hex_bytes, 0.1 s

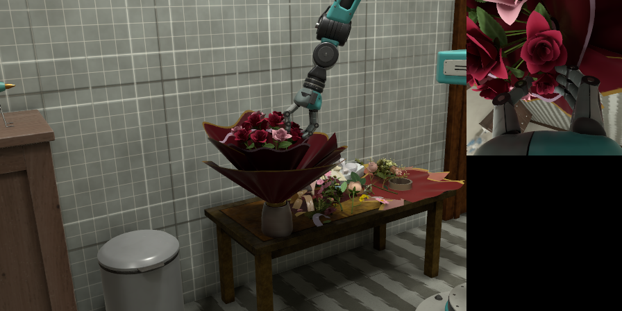R 169 273 1279, -40 90 -14, 91 41 5, 34, tips 0 -24 122, 19 23 123, 0 25 123, -19 23 123. Camera 604, -1 25 97, 100 6 0

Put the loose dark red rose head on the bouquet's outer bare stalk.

7FC7F37E2800800800B5F800800800800800800800800800800800800
